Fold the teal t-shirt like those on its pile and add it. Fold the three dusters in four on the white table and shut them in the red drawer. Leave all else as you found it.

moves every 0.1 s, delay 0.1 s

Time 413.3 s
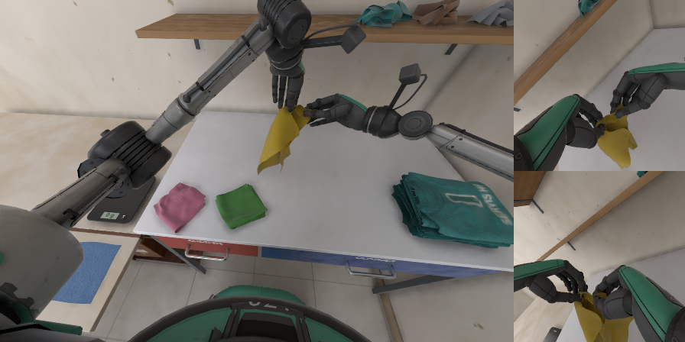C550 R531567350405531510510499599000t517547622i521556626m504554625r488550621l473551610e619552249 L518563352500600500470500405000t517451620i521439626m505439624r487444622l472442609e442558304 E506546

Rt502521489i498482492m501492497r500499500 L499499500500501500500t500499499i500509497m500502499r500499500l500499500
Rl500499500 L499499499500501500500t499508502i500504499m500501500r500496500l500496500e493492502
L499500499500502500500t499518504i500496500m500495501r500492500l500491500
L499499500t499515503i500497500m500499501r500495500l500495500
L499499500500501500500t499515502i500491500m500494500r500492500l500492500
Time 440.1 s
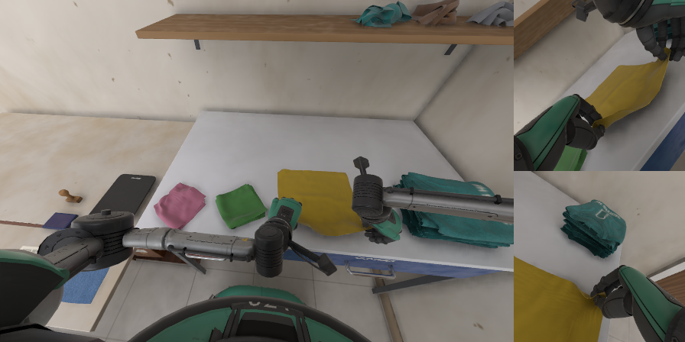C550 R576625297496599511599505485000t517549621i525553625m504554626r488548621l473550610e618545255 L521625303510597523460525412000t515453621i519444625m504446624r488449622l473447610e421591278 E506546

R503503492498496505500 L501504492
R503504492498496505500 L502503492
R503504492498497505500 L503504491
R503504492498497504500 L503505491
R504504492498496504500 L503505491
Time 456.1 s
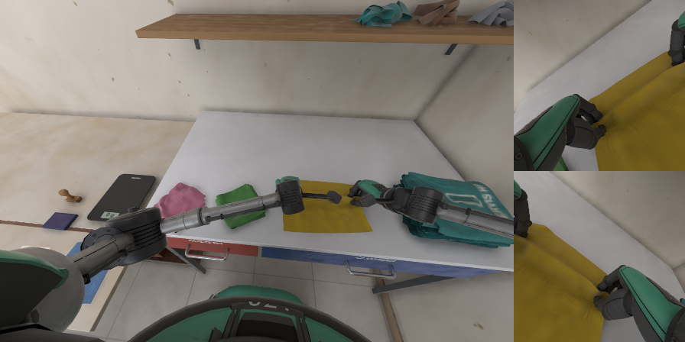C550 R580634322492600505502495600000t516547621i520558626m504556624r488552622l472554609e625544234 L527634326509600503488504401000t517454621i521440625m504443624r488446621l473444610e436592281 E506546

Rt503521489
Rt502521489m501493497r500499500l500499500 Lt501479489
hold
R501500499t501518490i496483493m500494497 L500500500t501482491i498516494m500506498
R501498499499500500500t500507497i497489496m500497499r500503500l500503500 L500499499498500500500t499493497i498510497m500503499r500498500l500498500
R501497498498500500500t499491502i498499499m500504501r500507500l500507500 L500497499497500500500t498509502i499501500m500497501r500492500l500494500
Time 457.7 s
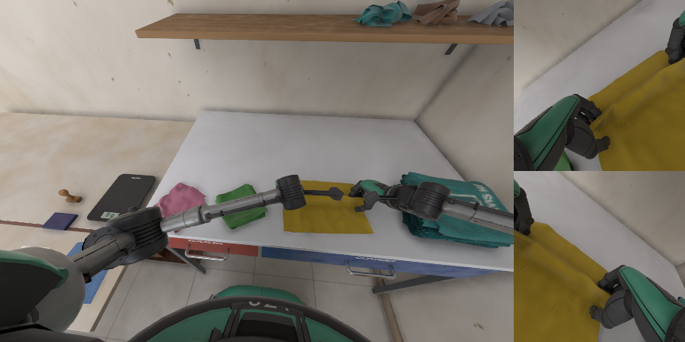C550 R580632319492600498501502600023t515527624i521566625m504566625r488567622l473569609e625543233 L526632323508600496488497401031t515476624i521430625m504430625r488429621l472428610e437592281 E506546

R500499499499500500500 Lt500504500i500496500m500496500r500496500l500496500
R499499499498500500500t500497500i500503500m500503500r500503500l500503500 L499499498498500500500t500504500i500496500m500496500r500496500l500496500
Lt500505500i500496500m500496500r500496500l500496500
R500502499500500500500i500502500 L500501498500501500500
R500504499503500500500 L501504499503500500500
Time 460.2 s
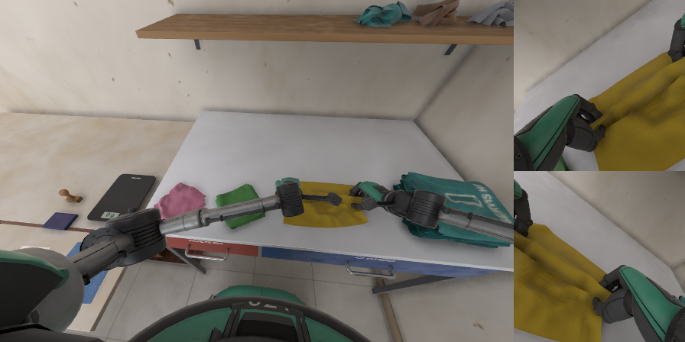C550 R580634321491599506502494600000t517543621i521558624m504558623r488556621l472558609e625544233 L527634325509599503489504401000t517454620i521440624m504440623r488442621l472439610e436593281 E506546

R501501502t502517492i499488496m500495499r500499500l500499500 L500501503t501485493i499514495m500505499r500501500l500502500
R501501502500500500500t502518491i500487495 Lt501484493
R501501502t502519491i500486495m501495499r500498500l500498500 L500501502t501484492i500515495
Rt502520490m501495498 Lt501483492m500505499r499501500l500501500
Ri498485494r500498500 Li499516494
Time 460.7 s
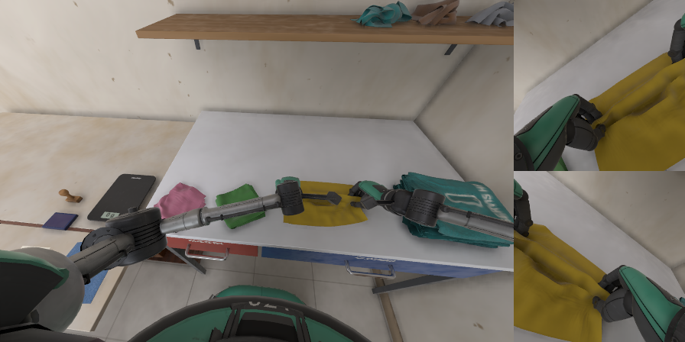C550 R580634321491599506501494600000t517545621i522558625m504555624r488555621l472557609e625544233 L527634326509599504489505401000t517454620i521440625m504442623r488444621l472441610e436593281 E506546

Rm500494498l500499500 L500501501i499516494l500502500
R500501501l500499500 Lt501482491i499517494m501505498r500501501
Rt502520490i499484494
Lr500501500
R501501500r500499500l500499500 Li498518493m500505498r500501500l500501500
Rt502521490 Lt501481491
hold
Ri499484494
Ri499483494m500494498 Lm501506498
R501501500t502521489r500499500 L499501500t502481490
R501497500t503522489l500499500 L499497500
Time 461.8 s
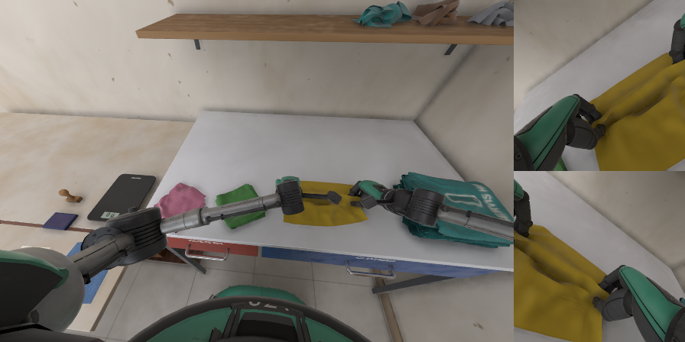C550 R580634322491599506501494600000t516544622i520558625m504555624r488552621l473554609e625544233 L527634327510599504488505401000t517453621i520440626m504444624r487446622l472444610e436592281 E506546

R500492500i500483493m501494497 L499492500i500519493r500501500
R500487500499500500500t503523489m501494497r500499500 L500487500499500500500l501501500
R500485500i499482493l500499500 L500485500
R499484498498500500500m501493497 L500484498498500500500
R499483497498500500500 L500482497t501480490
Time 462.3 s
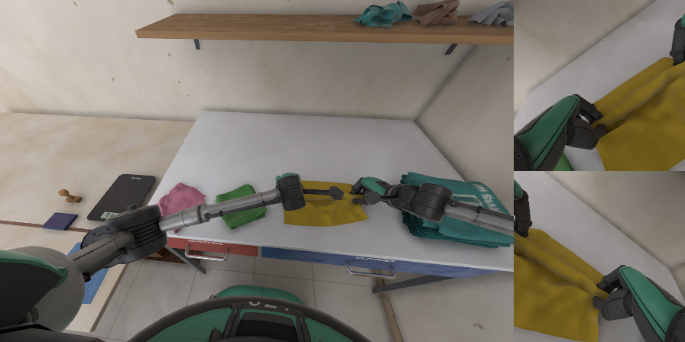C550 R580629321491599505501495600000t516545622i521558626m504554624r488551621l472553609e626543231 L527629326509600502489504401000t518453621i521440626m505444624r487447622l473445610e436592282 E506546

R500481496498500500500t503523488r500499500l500499500 L500481496498500501500e501494507
R499481495i499481492 L499481495
R499481493498500500500 L499481494498500501500i498520493m500506498
R499481492 L499480492
R499480491 L499480490i499520492r500501500l500501500
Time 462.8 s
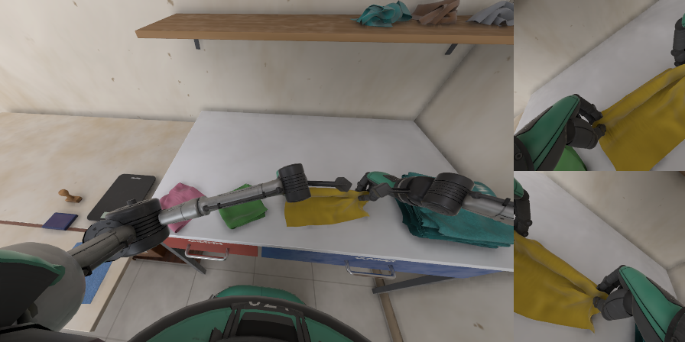C550 R579620318491600502501498600000t516545622i519558626m504554624r488550621l472552609e626541227 L526620324509600499489500401000t517453621i520440626m504445624r487447622l473445610e437590284 E506546

R499481488 L498481488t502479489i500520492m500506497
R498481486 L498481486
R498481484 L498482485r500501500
R498484484 L499484485
R499487485 L498487485
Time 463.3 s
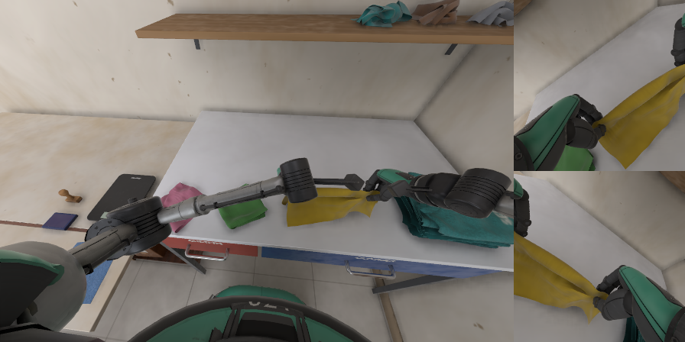C550 R579611312491600502501498600000t516545622i519558626m504554624r488550621l472552609e626539218 L526611317509600499489500401000t517454621i520440626m504446624r487449622l473446610e438589285 E506546

R499490487 L498490486
R498493488 L499492488
R499495489e499501487 L499494489
R499495489e498503487 L499495489e500499501
R499496490 L499497490
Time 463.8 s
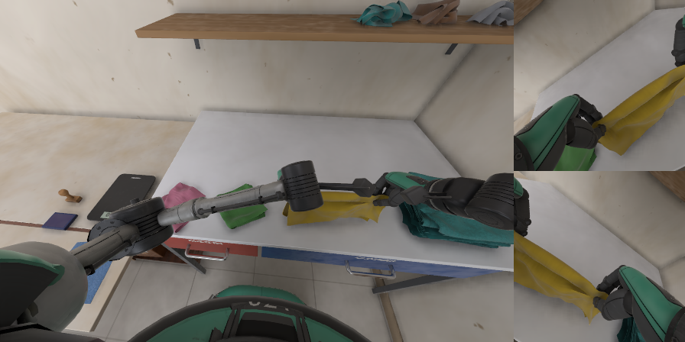C550 R578606306491600502501498600000t516545622i519558626m504554624r488550621l472552609e625537210 L525606311509600499489500401000t517454621i520440626m504446624r487449622l473446610e439589285 E506546

R499496491 L499497492
L499500494499501500500
R499500498
hold
hold
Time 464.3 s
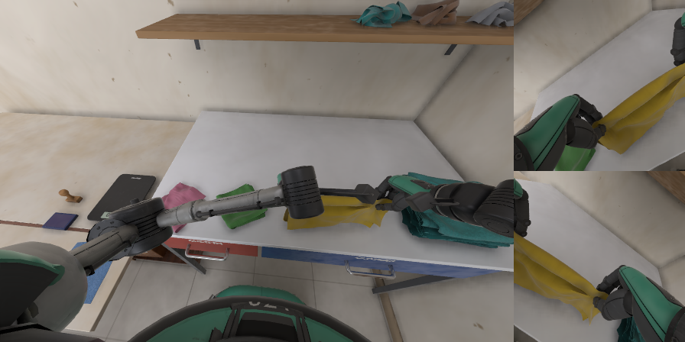C550 R578606303491600502501498600000t516545622i519558626m504554624r488550621l472552609e624538206 L525606308509600498488500401000t517454621i520440626m504446624r487449622l473446610e439589285 E506546

hold
L500499500
hold
hold
hold
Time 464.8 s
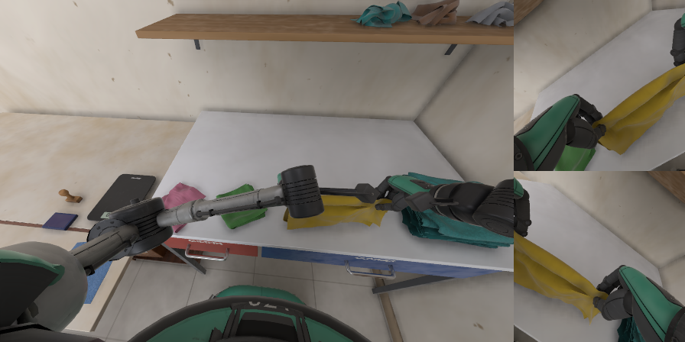C550 R578606303491600502501499600000t516545622i519558626m504554624r488550621l472552609e625538206 L525605308509600498488499401000t517454621i520440626m504446624r487449622l473446610e439589285 E506546

hold
hold
hold
hold
R501504504498500500500 L500505504499500500500
R501509509497500500500 L501510509498500500500
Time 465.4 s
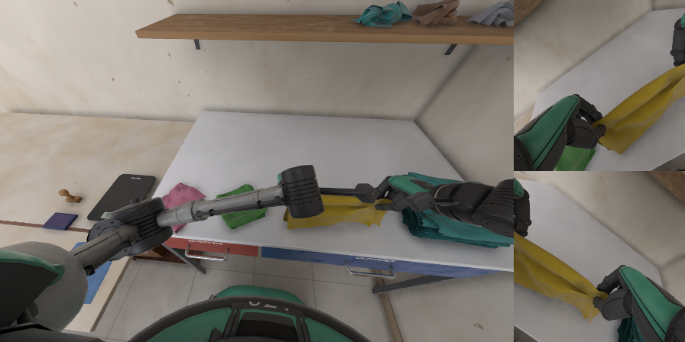C550 R578606303491600502501499600000t516545622i519558626m504554624r488550621l472552609e625538206 L525605308509600498488499401000t517454621i520440626m504446624r487449622l473446610e439589285 E506546

R501513513496499500500 L501513513496500500500
R501514515496499500500 L502513515496500500500
R502514515496500500500 L501514515496500501500
R502514515497500500500 L502514515497500501500
R502514515497500500500 L502514515497500500500
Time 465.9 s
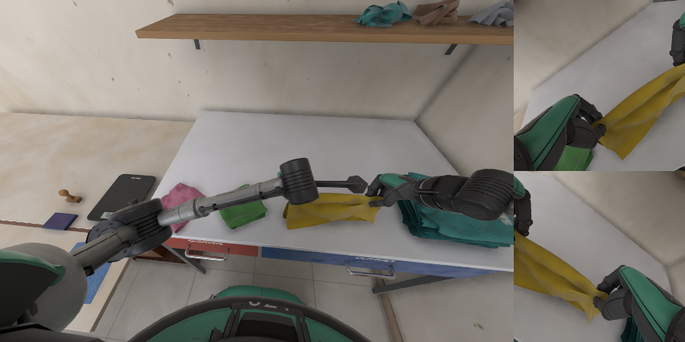C550 R578612308491599495500505600000t515545622i519558626m504554624r488550621l472552609e626539216 L525612314508599493488494401000t517454621i520440626m504446624r487449622l473446610e438590284 E506546

R501514516497500500500 L502514516497501500500
R501514517496500500500 L501514516496501500500
R501513517496500500500 L501514517496500500500
R502513517497500500500 L502514516496500500500
R502513516497500500500 L502513515497500500500
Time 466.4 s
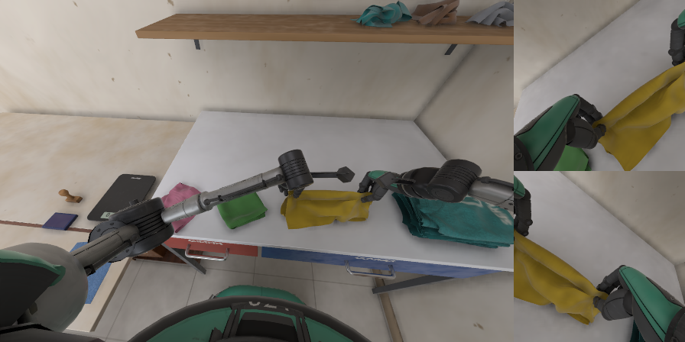C550 R579619316491599488500512599000t515545622i519558626m504554624r488550621l472552609e626540229 L526619321507599486487487402000t517454621i520440626m504446624r487449622l473446610e439590284 E506546

R502512515497499500500 L502512515497500500500
R501511514497499500500 L501511515498500500500e503496505
R501511514498500499500 L501511514498501500500
R501510514498500499500 L501510513498500500500
R502509513 L501509512498500500500
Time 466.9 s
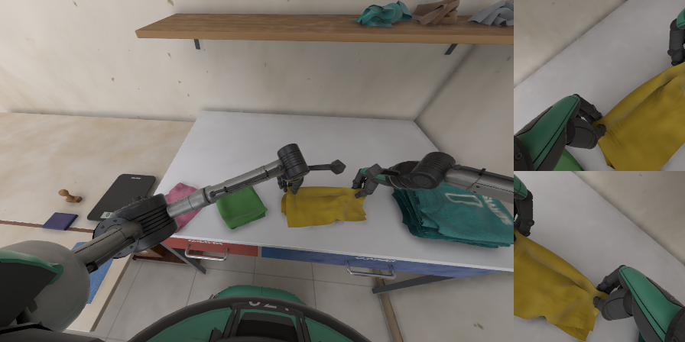C550 R580625324491598483499517599000t515545622i519558626m504554624r488550621l472552609e624542239 L527625329506598481487482403000t517454621i520440626m504446624r487449622l473446610e441588286 E506546

R501508512499500500500 L502508512
R501507510499500500500 L501508510499500500500
R501506509499500500500 L501506509499500500500
R501505507 L500506507
R500505506 L501505506
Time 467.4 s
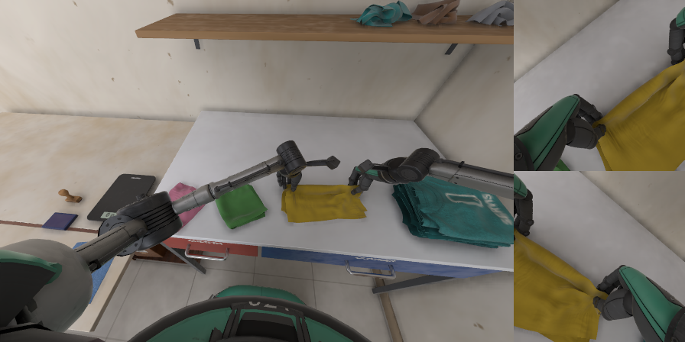C550 R580629329491598481499519598000t515545622i519558626m504554624r488550621l472552609e622543246 L527629334506597478487479403000t517454621i520440626m504446624r487449622l473446610e443587287 E506546

R500504504 L501504504
R501503503 L500503503
R501502502
hold
L500500500
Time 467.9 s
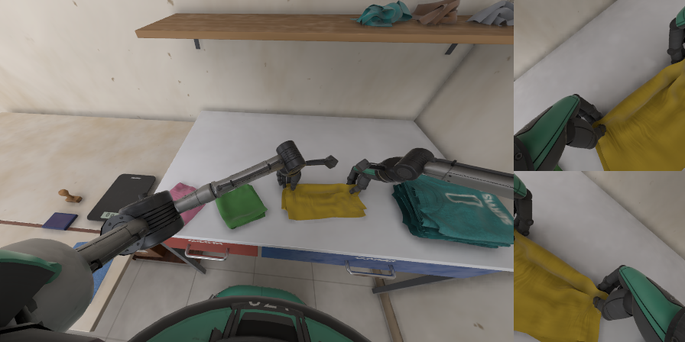C550 R581631332491598480500520598000t515545622i519558626m504554624r488550621l472552609e621544248 L528631337506597478487479403000t517454621i520440626m504446624r487449622l473446610e444587287 E506546

hold
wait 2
R500500501502500500500t503521490i501483493m500494497r500501500l500501500 L500500501502500500500t501481491i499519493m501504498r500499500
R499500502504500500500t501509496i501490496m500498499r500504500l500504500e501498498 L501500503504500500500t500493497i500512496m500501500r500496500l499497500
R499500502505500500500t500494501i501499499m500504500r500508500l500507500e501498498 L501500503505499499500t498507502i501503498m500496501r500492500l500495500
R500500502505501500500t499491502i499500499m500504500l499507500 L501500503505499499500t498511503i501501499m500496501l499493500
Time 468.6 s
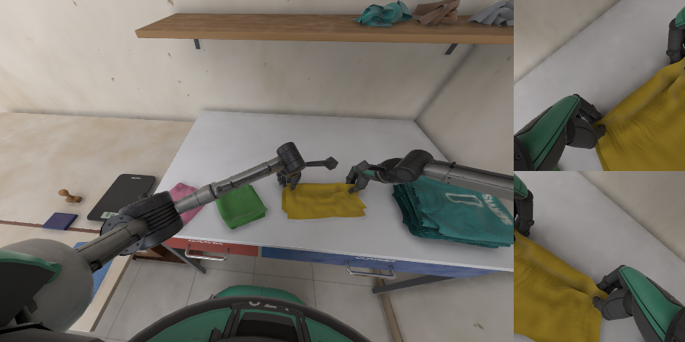C550 R580632332491598484499516599000t516545622i521558626m504555625r488552621l473554609e621544248 L528632337506598482487482402000t517454622i521440626m504446624r487447622l472445610e444587287 E506546

R500500502505501500500t498485503i500505500m500508501r500508500l499509500 L500501503505500499500t498516503i500496499m500491501r500492500l499492500
R500500502505501500500t499489502i500504500m500504501r500504500l500505500 L500500503505500500500t499510502i500497501m500496501r500497500l500496500
R500499503505500500500t500492500i500506500m500506500r500507500l501507500 L500500503505499500500t500508500i500494500m500494500r500494500l501494500
R500499502505500500500t500499500i500501500m500502500r500503500l501502500 L500499503505499499500t500501500i500499500m500499500r500498500l501497500
R500499502505500500500t500496500i500505500m500505500r500506500l500506500 L500500503505500499500t500505500i500495500m500495500r500494500l500494500
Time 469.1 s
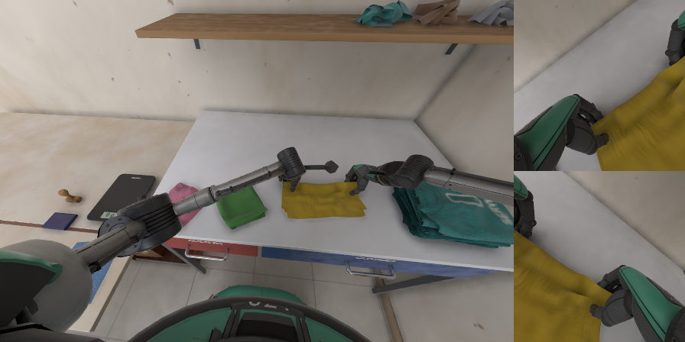C550 R581632334491599492500508600018t515530624i521563625m504563625r488563621l473565609e622544246 L528632339507599490488491401018t515470625i521437625m504437625r487437622l472435610e443588286 E506546

R500500502505501500500t500498500i500503500m500503500r500503500l500503500 L500499502505500499500t500501500i500498500m500498500r500498500l500498500
R500500502505501500500t500495500i500506500m500506500r500506500l500506500 L500499502505499499500t500506500i500494500m500494500r500494500l500494500
R500499502505500500500t500498500i500502500m500502500r500502500l500502500 L500499503505499499500t500501500i500499500m500499500r500499500l500499500
R500499502505500500500t500494500i500505500m500505500r500505500l500505500 L500500503505499500500t500506500i500494500m500494500r500494500l500494500
R500499502505500500500t500497500i500502500m500502500r500502500l500502500 L500499502505500500500t500502500i500498500m500498500r500499500l500499500
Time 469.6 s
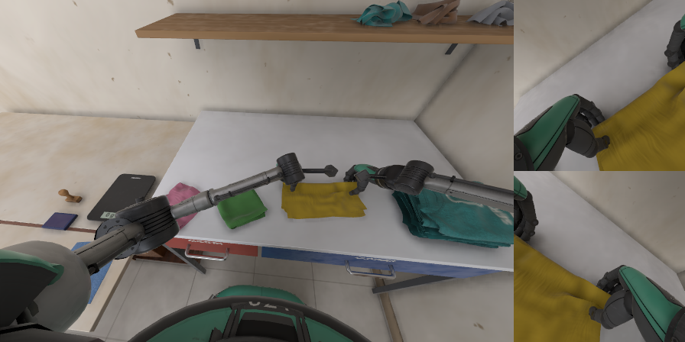C550 R581631335492600501501499600027t515526624i521568625m504569625r488569621l473571609e623545244 L528631341509600499488500401027t515474625i521432625m504432625r487432622l472430610e442589285 E506546

R500499502505501500500t500494500i500506500m500506500r500506500l500506500 L500499502505500500500t500506500i500494500m500494500r500494500l500494499
R500499501505501500500t500498500i500502500m500502500r500502500l500502500 L500499503505500499500t500501500i500499500m500499500r500499500l500499499
R500499501505500500500t500494500i500506500m500505500r500506500l500505500 L500499503505499499500t500506500i500494500m500494500r500494500l500493500
R500499501505500500500t500498500i500502500m500502500r500502500l500502500 L500499504505499499500t500502500i500499500m500499500r500499500l500498500
R500499502505500500500t500496500i500504500m500504500r500504500l500504500 L501499504505499500500t500505500i500495500m500495500r500495500l500495500
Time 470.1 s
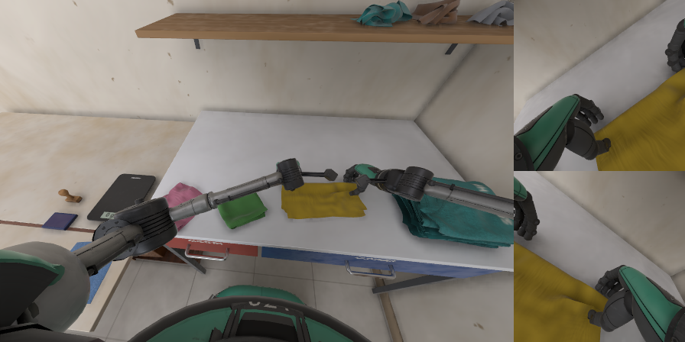C550 R581631336492599510502490600040t515519624i521575625m504575625r488575621l473577609e623546242 L528631343510599507489509401039t515480625i521426626m504426625r487425622l472423609e441589285 E506546

R500499501505501500500m500502500l500502500 L501499505505500500500t500502500i500499500m500499500r500499500l500499500
R500499500505501500500t501497500i500503500m500503500r500503500l500503500 L501499505505500499500t500504500i500496500m500496500r500496500l500497500
R500498500505501500500 L500499507505500499500t500502500i500499500m500499500r500499500l500499500
R500499501505500500500t500498500i500502500m500502500r500502500l500502500 L500499507505499499500t500503500i500497500m500497500r500497500l500498500
R500499500505500500500 L500499507505499499500l500498500
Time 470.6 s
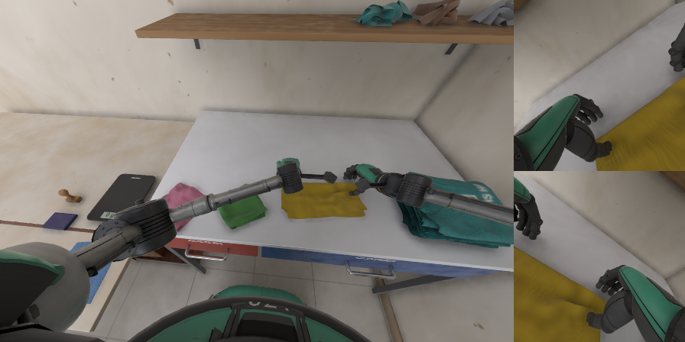C550 R581630337492598518503482598047t515516624i521578625m504579625r488579621l473581609e623547240 L529631346511598516490517402047t514484625i521422626m504422625r487422622l472420609e441590284 E506546

R500499500 L500499504
Rt500499500
hold
hold
R503500495495499499500
R505499490490498498500
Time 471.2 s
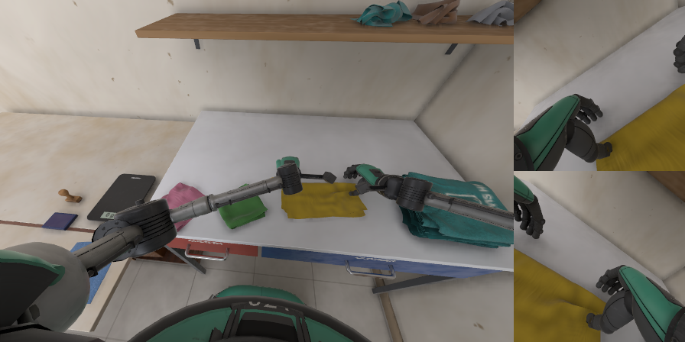C550 R581630338492597522503478598050t515514624i521579625m504579625r488580621l473582609e623548239 L529630348511597519491520403050t514486625i521421626m504420625r487420622l472418609e441590284 E506546

R505498490487497497500
R503499492487497498500
R502501496491497499500 L500500500
R501504498495499499500
R500507499
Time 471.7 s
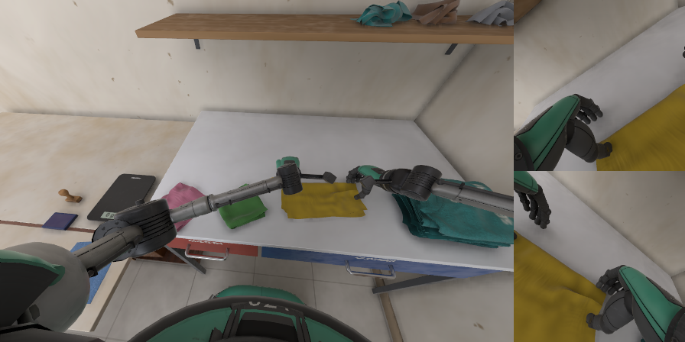C550 R583630333494600504498496600050t515514624i521579625m504579625r488580621l473582609e624545240 L529630348511597519491520403050t514486625i521421626m504420625r487420622l472418609e441590284 E506546

R500508499498500500500
R500507499
R499505500498500500500t500498500i500502500m500502500r500502500l500502500
R499503499
R500501498t500497500i500502500m500503500r500502500l500502500
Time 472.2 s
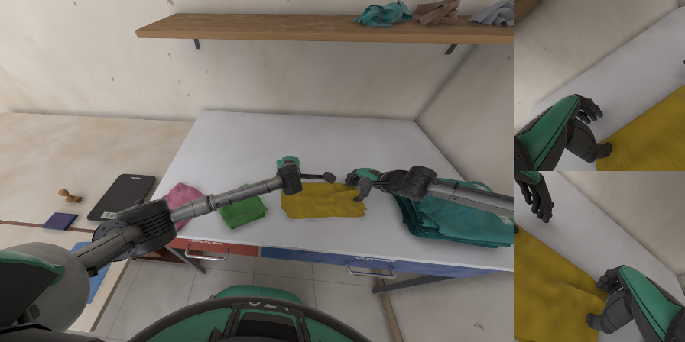C550 R583634333495600500498500600050t515514624i521580625m504580625r488580621l473582609e623546242 L529630348511597519491520403050t514486625i521421626m504420625r487420622l472418609e441590284 E506546

R501501497t500495500i500503500m500505500r500503500l500503500
R500501497i500502500r500502500l500502500
R500501496t500493500i500505500m501507500r500505500
R500501496i500502500m501505501r500502500l500502500
R500501495t501492500i500505500m501508501r500505500
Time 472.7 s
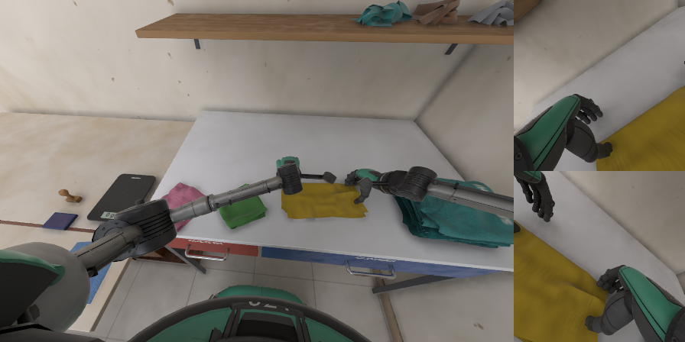C550 R583634332495600500498500600060t515509624i521584625m504585625r487584621l473586609e623546242 L529630348511597519491520403050t514486625i521421626m504420625r487420622l472418609e441590284 E506546

R500501495i500503500r500503500l500504499
R500501495t501492499i500505500m500508500r500505500l500505498
R500501496t500495500i500504500m500507500r500504500
R500501496t500498500i500505500m500508500r500505500l500503499
R500501496t499500500i500504500m499507499r500504500
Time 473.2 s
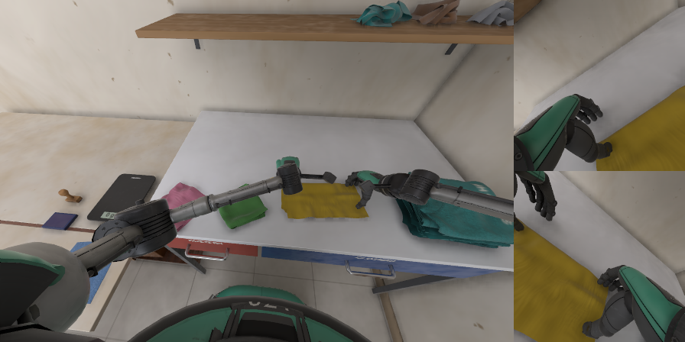C550 R583634330495600500498500600078t516499624i521590625m505594625r487591621l472592608e624545240 L529630348511597519491520403050t514486625i521421626m504420625r487420622l472418609e441590284 E506546

R500501496t500499500i500504500m499506499r500504500l500502499
R500501497t500497500i500504500m499505500r500504500l500504499
Rt500494500i500504500m500505500r500504500l500504498
R500500499m500503500l500502499
Rt500495499m500501500l500501500
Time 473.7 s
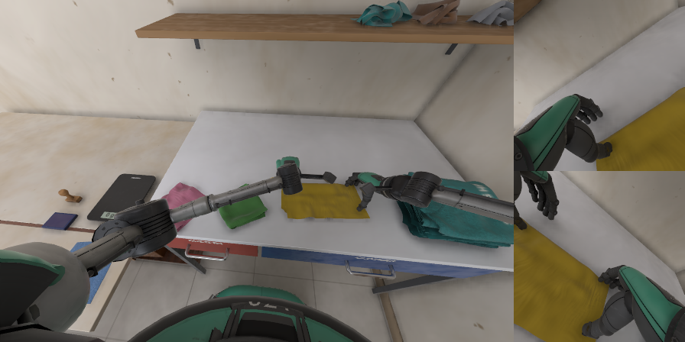C550 R583634328495600500498500600087t515498625i521597625m504602625r487597622l472597606e624545239 L529630348511597519491520403050t514486625i521421626m504420625r487420622l472418609e441590284 E506546

Rt500497500m500497501l500502499
Rt500504501i500498501m500498501r500496500l500498501
R500500500t500510502i499495501m500497501
Rt500514502i499494501m500497500
Rt500515501i500493500m500496500
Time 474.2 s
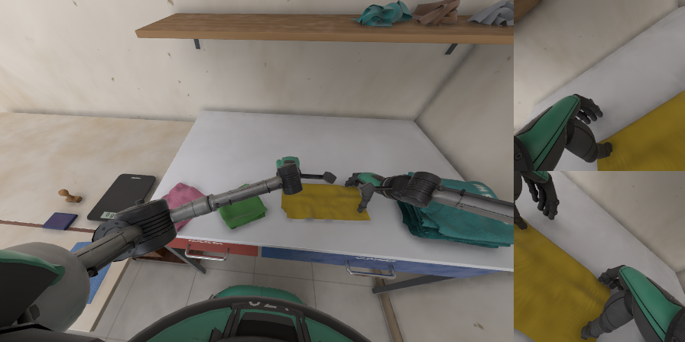C550 R583634328495600499498500600088t515496625i521596626m504601626r487596622l473594607e624545239 L529630348511597519491520403050t514486625i521421626m504420625r487420622l472418609e441590284 E506546

Rt500511501i500496500m500498500
Rt500505500i500499500r500499500
Rt500501500m500499500r500497500l499500500
Rt500498499i500502500
Rt500496499m500500499
Rt500496499i500502499m500501500
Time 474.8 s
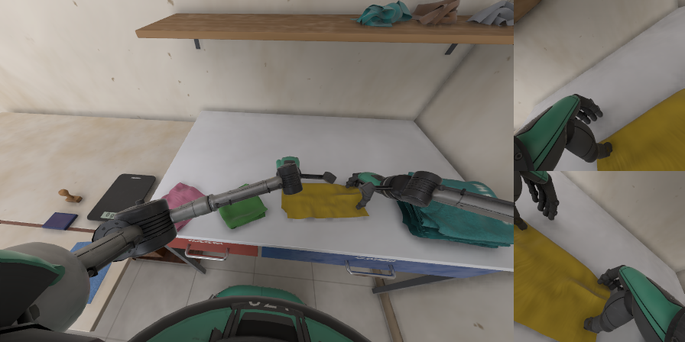C550 R583634328495600499498501600073t515506626i521591626m504598626r487592622l473592608e624545239 L529630348511597519491520403050t514486625i521421626m504420625r487420622l472418609e441590284 E506546

R500498499i500501499m501500500r500499500l500501500 L500497500500501501500t501502500i500499500m500499500r500498500l500498500e498496504
R500490499501499500500 L500489499499505501500
R501482499m500499500r500498500 L500482498498508501500t500503500i500497500m500497500r500497500l500497500
R501477499501498500500t500493500i500506500m499500500r500508500l500507497 L500480496498509501500
R501477498r500508500 L500482495498510502500t500503500i500496500m500497500r500497500l500497500
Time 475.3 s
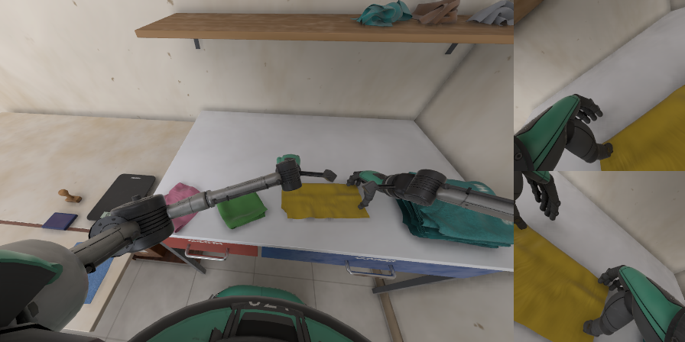C550 R583630327495600500497500600078t515502625i521593625m505598625r487591622l472592608e624544237 L529627347511598518485519403053t515487625i521419626m504419625r487418622l472416609e439588286 E506546

R502477496501498500500i500504500m500501500 L501483494498514502500
R504477494502498500500 L504484494498517502500t500504500i500497500m500496500r500497500l501497500
R505476491502498500500 L507485491499519502500i500498500
R507475488502498500500 L508485490499519502500t500504500i500497500m500496500r500496500l501500500
R508475486503498501500 L510485488498519502500i500497500l500499500
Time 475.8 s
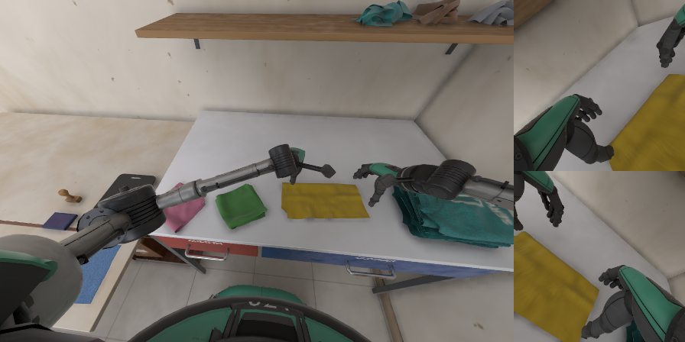C550 R584619325495600502494497600088t515495625i521599625m504598625r487599622l472599605e626541229 L530619344511599512461515409062t515492625i521415626m504414625r487414622l473411609e435584289 E506546

R509476485503498501500 L512486488498518502500t500504500i500496500m500497500r500496500l500496499e498486510
R508478484 L513488487498518502500
R508480485502498500500 L513491488499519502500t500504500i500496500m500496500r500497500l500497499
R507484485502498500500e497499475 L513493489498519502500
R506486486503498500500e497501476 L512496490499518502500t500503500i500497500m500497500r501497500l500497499
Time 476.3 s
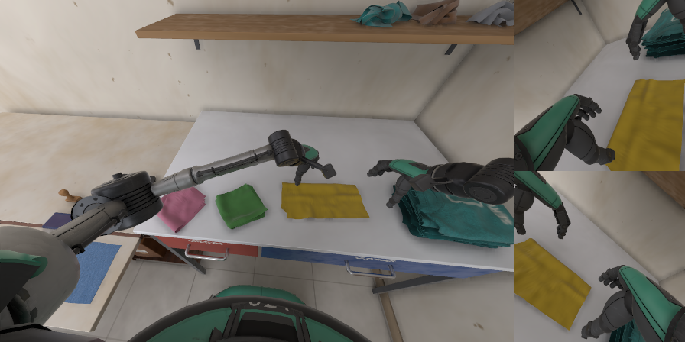C550 R588608318494600506491493599088t515495625i521599625m504598625r487599622l472599605e626538215 L536613338510599506433511426072t515497625i521410626m504410625r487409622l473408608e434578294 E506546

R505489487e497500478 L512498490499517502500l500498499
R504489488502499501500e497500482 L511498491500517502500t500502500i500498500m500498500r500497500l500498499
R504491489502499501500 L511499491500517501500
R504491488502499500500 L511501491500516501500t500502500i500498500m500497500r500498500l499496499
R504493488501499500500 L511502491500516502500
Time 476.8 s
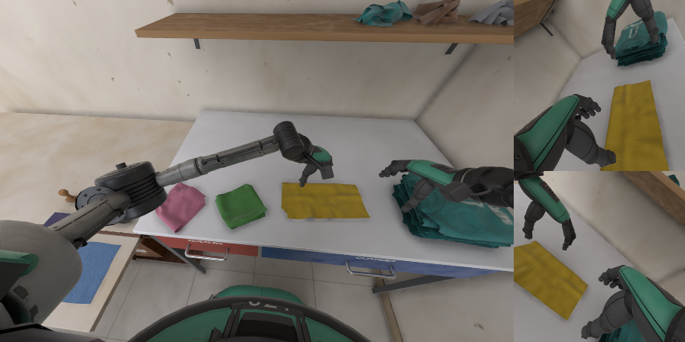C550 R591601312493599511489488599088t515495625i521599625m504598625r487599622l472599605e624538204 L542611333507600502414507450079t515500625i521406626m504406625r487406622l473407608e437574297 E506546

R504493489502499500500 L511501492500516502500t500503500i500497500m500497500r500498500l499496498
R503493489502498501500 L511502492500516502500r500498500l500498499
R503494489502499500500 L512503492500516502500t500502500i499498500m500498500r500497500l500498499
R503494489502499500500 L512503493501516502500l500499500
R502496489502499500500 L512504493500516501500t500502500i500498500m500498500r500497500l500499499
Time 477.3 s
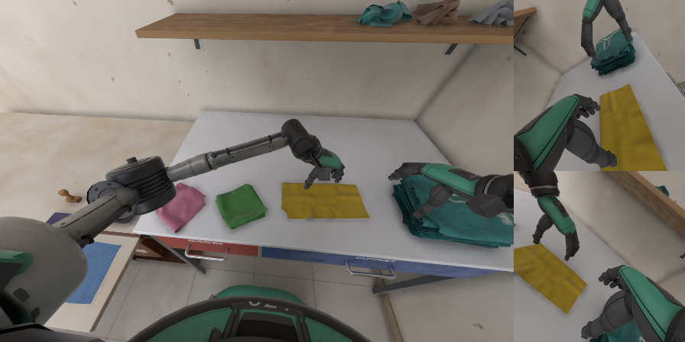C550 R593598306493599514487485598088t515495625i521599625m504598625r487599622l472599605e621537196 L548613329504600500403504475086t515504625i521403626m504403625r488403622l472402606e443572298 E506546

R502497489502499501500 L512506493500516501500l500499499
R501499491 L510506494500514501500r500499500
R501499495501499500500
L502501499500503500500
hold
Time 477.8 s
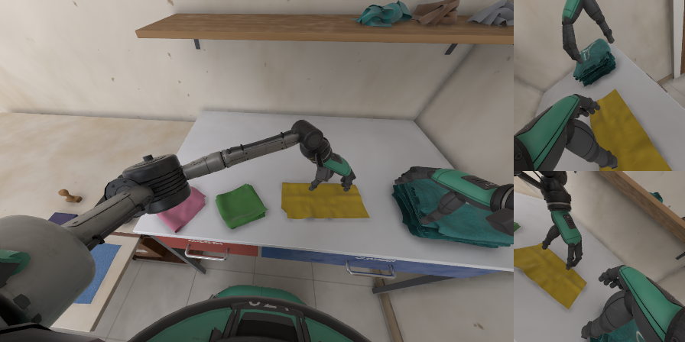C550 R594597302492598517485482597088t515495625i521599625m504598625r487599622l472599605e619536190 L553615326502600500400502499090t515506625i521401626m503401625r488400622l472401605e451571298 E506546

L500499500500500500500
L499500501
L500509501
R500500500 L500520501500501500500
L501525500
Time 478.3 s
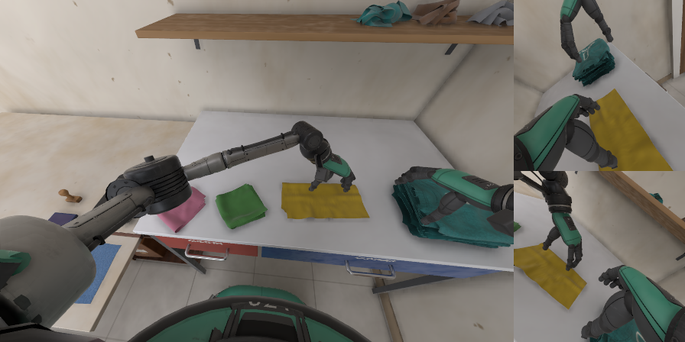C550 R594597302492598517485482597088t515495625i521599625m504598625r487599622l472599605e619536189 L553618326501600500400501500090t515506625i521401626m503401625r488400622l472401604e451571298 E506546

L501524500500501500500
L501521501
L501519500500501500500e504503498
L501515500
L500513501
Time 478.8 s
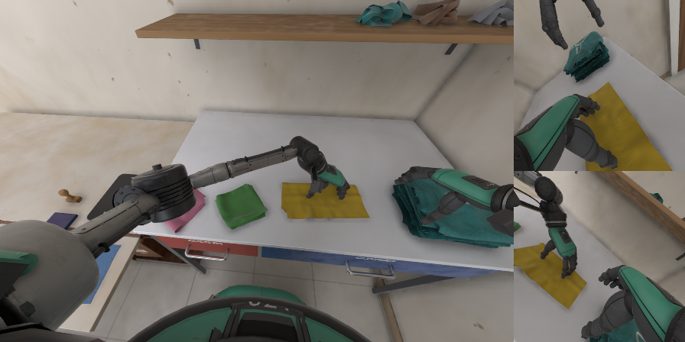C550 R594597302492598517485482597088t515495625i521599625m504598625r487599622l472599605e619536190 L553629326501600499400501502090t515506625i521401626m503401625r488400622l472401604e453575296 E506546

L500511500
L500509500
L500506499
L500505499
L500504500
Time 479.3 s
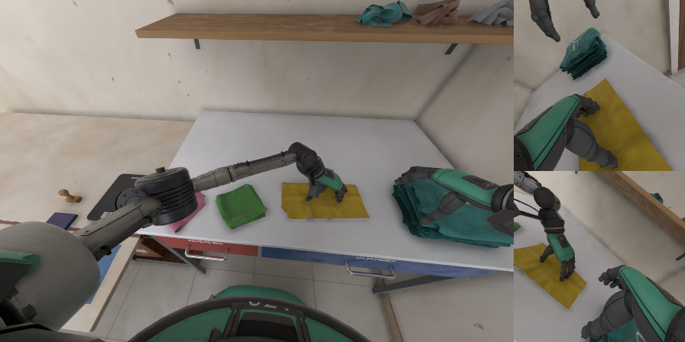C550 R594597302492598517485482597088t515495625i521599625m504598625r487599622l472599605e619536189 L553633326501600499400501502090t515506625i521401626m503401625r488400622l472401604e454576295 E506546

hold
L499502500
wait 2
Lt501499500i500501500m501501500r500501500l500502501
Lt501498500r500505500l500504502
Lt501489502i500505501m500503500r500506500
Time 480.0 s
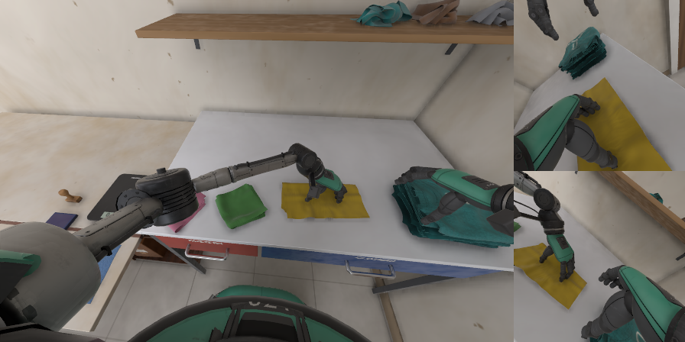C550 R594597302492598517485482597088t515495625i521599625m504598625r487599622l472599605e619536190 L553634326501600500400501502090t515506624i521401626m504401625r488401622l472402605e454577294 E506546

Lt501480502i499509501m500506500l501503502
L500501500t501477502i499511501m500507500r500503500
Lt501474500i500512501m500507500l500502501
Lt501482499i500508500m500506500r500503500l500503501
Lt501491499r500504500l500504502
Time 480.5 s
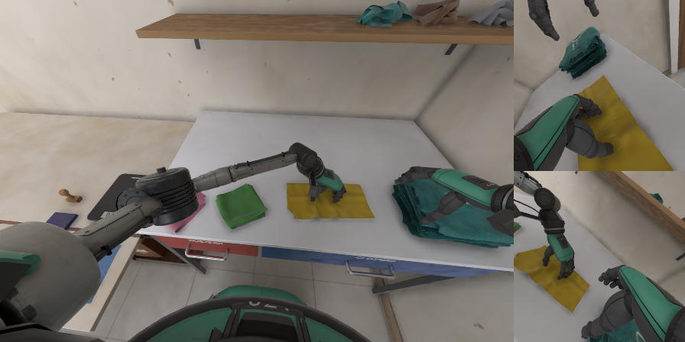C550 R594597302492598517485482597088t515495625i521599625m504598625r487599622l472599605e619536190 L554634327501600500400501502057t515484626i521415627m504410625r488407622l472406607e455576295 E506546

Lt500511498i500501498m500507500r500509500l500507502
Lt500519498i500494499m500499500r500502500l500502501
Lt500525498i500490499m500495500r500496500l500496499
Lt500521498
Lt500515498
